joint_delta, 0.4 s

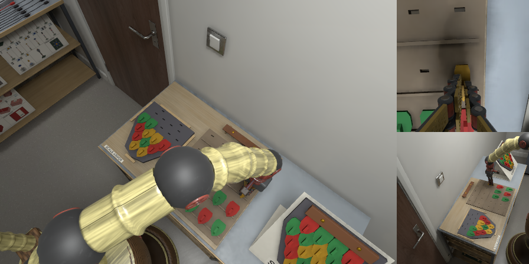R joints 21 37 28 76 -4 46 -18, 608 -231 48, -12 0 -99, 0 -100 0, 3. Torso joints 254. Base. Camera 284 -223 1042, 36 29 -89, 65 -76 2

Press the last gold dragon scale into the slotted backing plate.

R500487497507501508499497 B500500500
